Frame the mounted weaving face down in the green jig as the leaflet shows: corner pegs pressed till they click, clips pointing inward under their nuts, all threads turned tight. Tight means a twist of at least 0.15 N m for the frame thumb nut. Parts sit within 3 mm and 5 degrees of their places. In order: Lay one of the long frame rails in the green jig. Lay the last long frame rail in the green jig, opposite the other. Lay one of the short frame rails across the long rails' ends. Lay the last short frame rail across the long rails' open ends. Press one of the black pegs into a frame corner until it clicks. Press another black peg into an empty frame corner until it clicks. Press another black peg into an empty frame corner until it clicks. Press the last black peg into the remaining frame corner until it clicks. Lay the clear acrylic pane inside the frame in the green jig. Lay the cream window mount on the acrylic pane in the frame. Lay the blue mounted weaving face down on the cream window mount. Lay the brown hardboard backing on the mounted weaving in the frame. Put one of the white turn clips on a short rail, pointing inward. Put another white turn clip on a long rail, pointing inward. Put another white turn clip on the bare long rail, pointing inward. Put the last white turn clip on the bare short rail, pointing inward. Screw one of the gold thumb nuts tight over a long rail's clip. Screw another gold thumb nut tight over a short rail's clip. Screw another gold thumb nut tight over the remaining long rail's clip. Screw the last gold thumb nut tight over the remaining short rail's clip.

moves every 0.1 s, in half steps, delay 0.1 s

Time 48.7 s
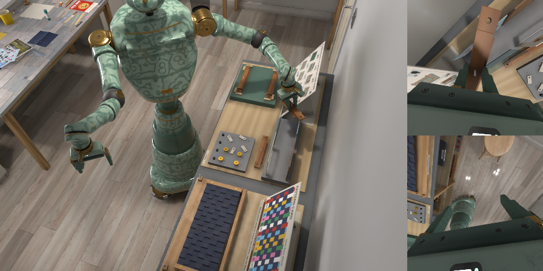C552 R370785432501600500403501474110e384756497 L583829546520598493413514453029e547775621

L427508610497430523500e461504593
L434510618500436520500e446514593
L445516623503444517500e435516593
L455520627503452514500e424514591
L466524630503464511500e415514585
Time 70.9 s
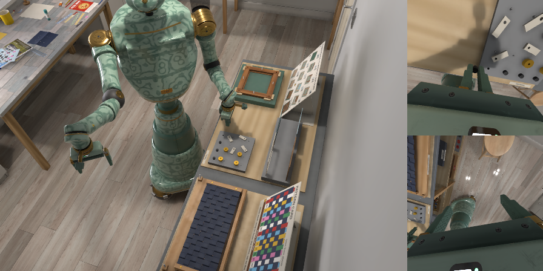C552 R370785432501600500403501474110e384756497 L511862552501600499467500405013e488815621

L581492606
L581490606
L579490604
L578490603
L579490604
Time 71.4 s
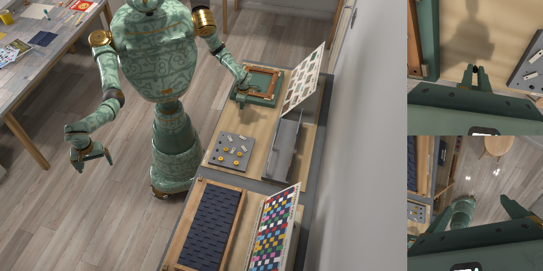C552 R370785432501600500403501474110e384756497 L532860579501600500467500406013e496804643

L581490606e511456557
L578492603e506462545
L578490606e507464538
L578490606501500501500e510466533
L578490606
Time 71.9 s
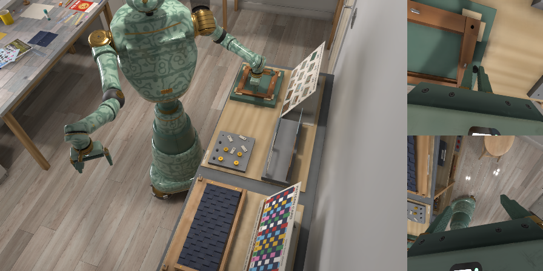C552 R370784432501600500403501474110e384756497 L553857606500600500467500406013e499793655

L578490603
L578490603
L578490603
L578490603e531484500
L577492602e538488493
